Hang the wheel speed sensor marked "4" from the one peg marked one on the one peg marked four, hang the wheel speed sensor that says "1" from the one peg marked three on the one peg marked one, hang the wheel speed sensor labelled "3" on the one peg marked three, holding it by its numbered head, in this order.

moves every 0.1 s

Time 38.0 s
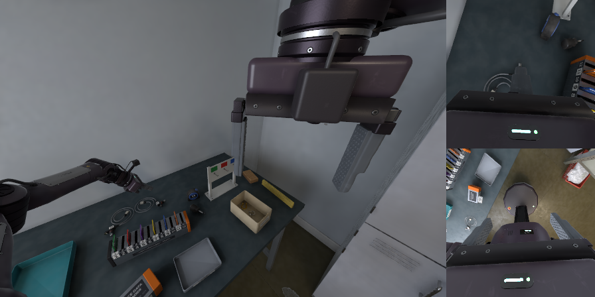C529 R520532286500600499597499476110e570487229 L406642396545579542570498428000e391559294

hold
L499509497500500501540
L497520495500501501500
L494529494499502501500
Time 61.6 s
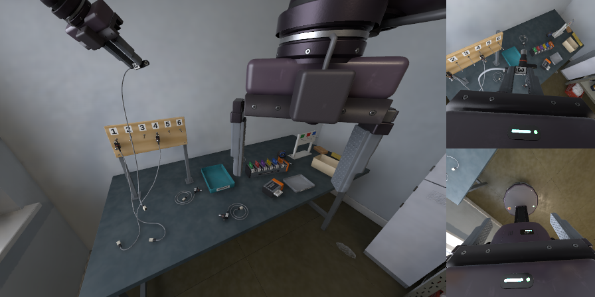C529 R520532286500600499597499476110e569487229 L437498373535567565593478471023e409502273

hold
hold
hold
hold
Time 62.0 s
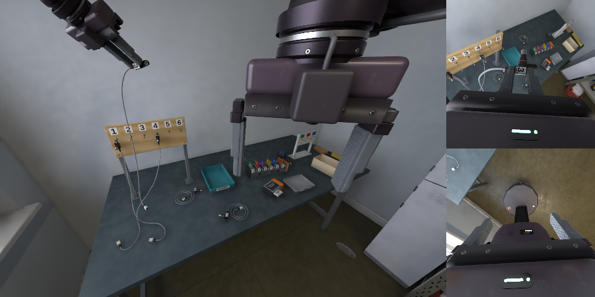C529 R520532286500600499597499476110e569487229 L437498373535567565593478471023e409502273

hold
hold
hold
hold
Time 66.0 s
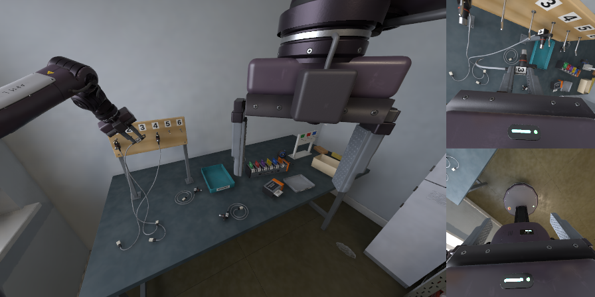C529 R520532286500600499597499476110e569487228 L408569393521587544574456550023e398526289

L489516510497496498500
L492507513499498499500
L494502514
L494501513
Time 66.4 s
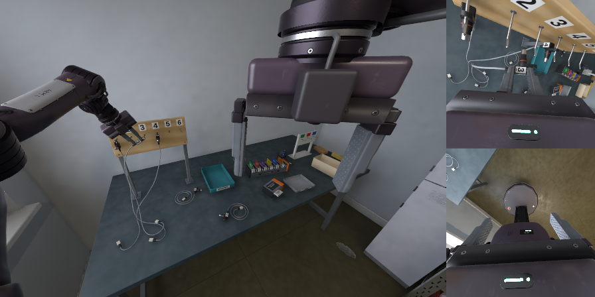C529 R520532286500600499597499476110e569487228 L404573400522588543572456553023e405527296

L497499507
hold
hold
hold
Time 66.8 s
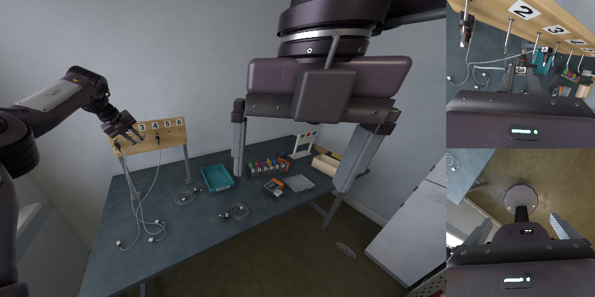C529 R520532286500600499597499476110e569487228 L403573401522588543572456553023e408528299

L501499497
hold
hold
hold
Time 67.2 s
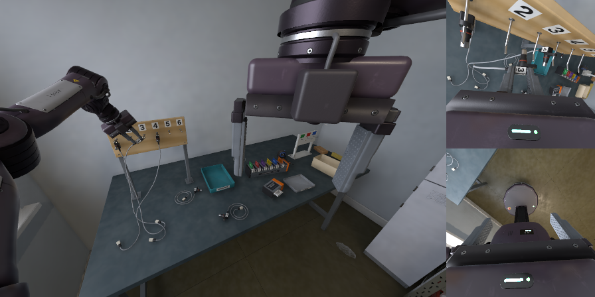C529 R520532286500600499597499476110e569487228 L403573401522588543572456553023e409528299

hold
hold
L500500499500499500500
L500502502
L500503504
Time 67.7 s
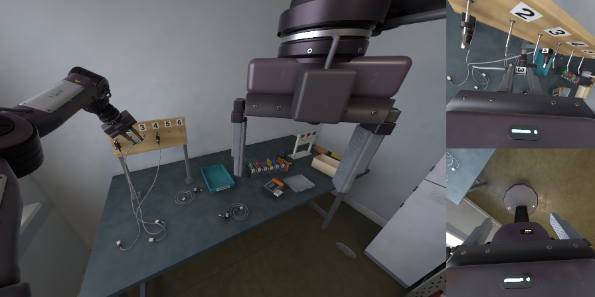C529 R520532286500600499597499476110e569487228 L403574402521588543572456554023e410528300

L500503504
L499502504501500501500
L498502503502500502500
L497503502505499503500
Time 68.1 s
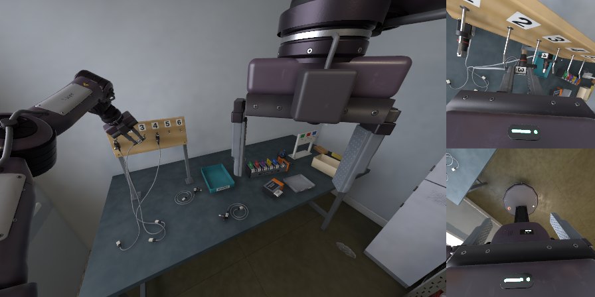C529 R520532286500600499597499476110e569487228 L402575405520588544572456553023e412529302

L498504502509500504500
L498503502513500505500
L498502503515500507500e462520476
L498501504516500508500
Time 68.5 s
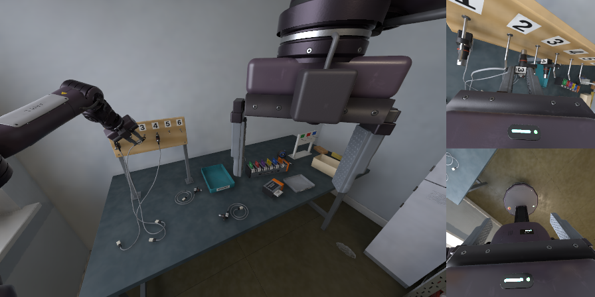C529 R520532286500600499597499476110e569487228 L400577407514581557575454547023e396535292

L499501504515500507500
L500499502509500504500
L501498499
hold
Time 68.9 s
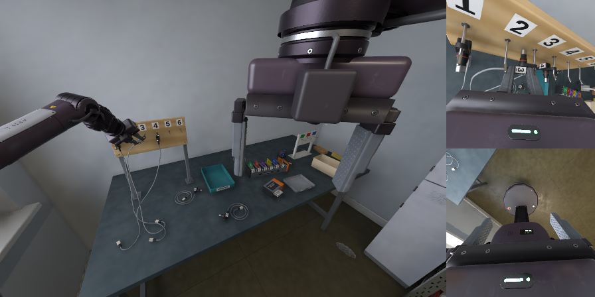C529 R520532286500600499597499476110e569487228 L400578409508571570579453539023e389540286

hold
hold
hold
hold
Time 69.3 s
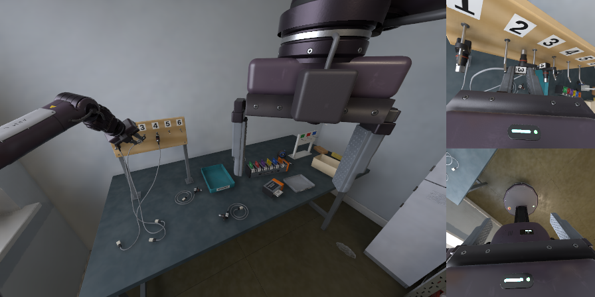C529 R520532286500600499597499476110e569487228 L400578409508571570579453539023e389540286

hold
hold
L501499498500500500510
L501499498500500500508
hold
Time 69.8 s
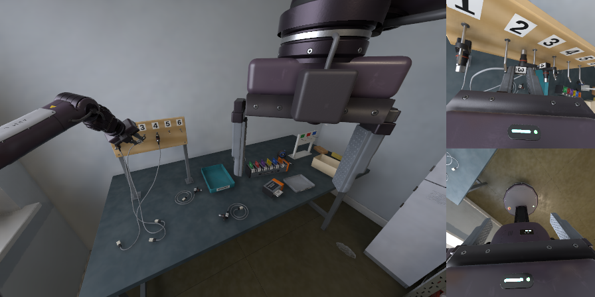C529 R520532286500600499597499476110e569487228 L400578409508571570579453539027e389540286

hold
L502498498
L501494493
L500490487
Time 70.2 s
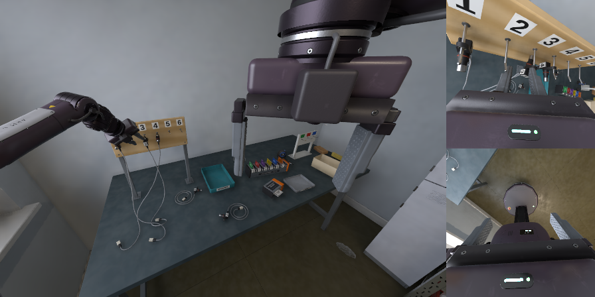C529 R520532286500600499597499476110e569487228 L400578408508571570579453539031e388540285

L501489484
L502489482
L506489477
L510490472
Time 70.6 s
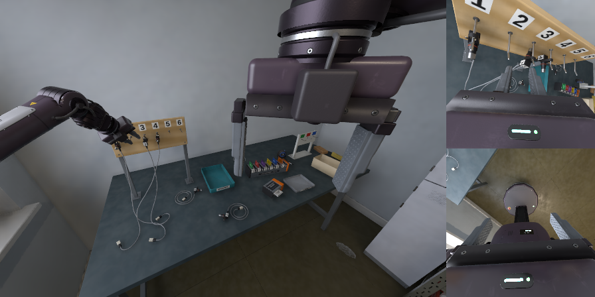C529 R520532286500600499597499476110e569487228 L400573402508571570579453539031e384542280

L518493471
L527496471
L532498472
L532498474
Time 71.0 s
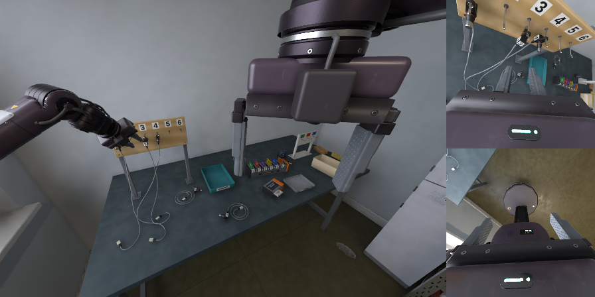C529 R520532286500600499597499476110e569487229 L409571389508571570579453539031e381546275

L527499479500500500500
L519500484
L510499491
hold
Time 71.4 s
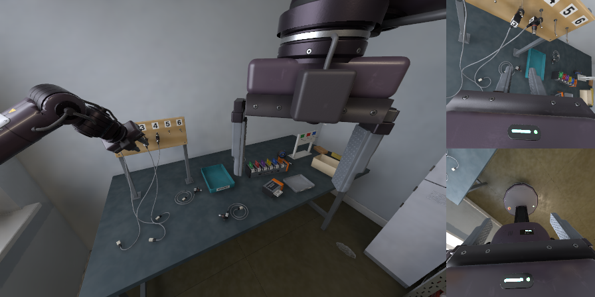C529 R520532287500600499597499476110e569487229 L419571381508571570579453539031e379548273

hold
hold
hold
L501499498
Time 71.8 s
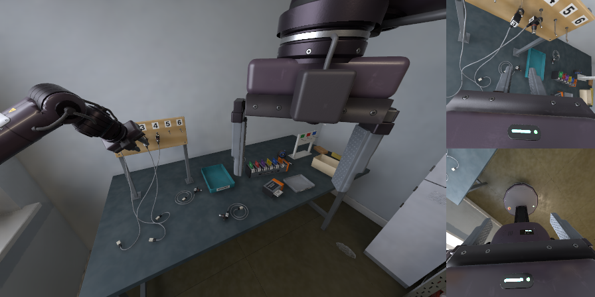C529 R520532287500600499597499476110e569487229 L420571381508571570579453539031e380547273

hold
hold
hold
hold
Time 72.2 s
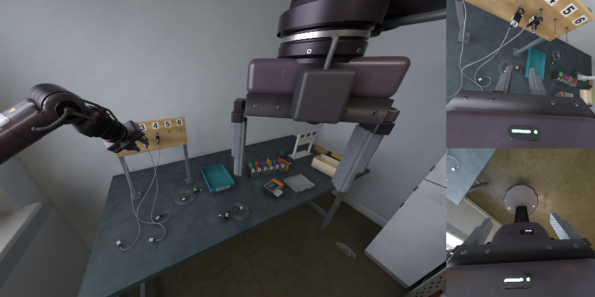C529 R520532287500600499597499476110e569487229 L420571381508571570579453539031e380548274

hold
hold
hold
hold
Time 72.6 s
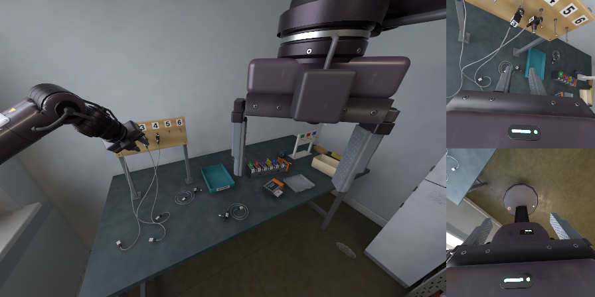C529 R520532287500600499597499476110e569487229 L420571381508571570579453539031e380548273

done
